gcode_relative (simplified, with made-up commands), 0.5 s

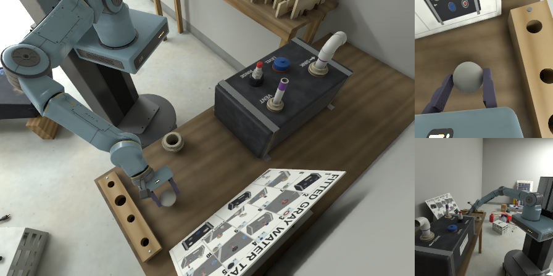R 523 -535 37, 61 -37 -70, -51 -86 1, 55. Camera 732 -649 729, -20 47 -86, 93 37 -1

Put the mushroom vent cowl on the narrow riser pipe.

G91 G1 X3.0 Y5.8 Z21.3 A0.1 B-0.2 C0.2 S46.6
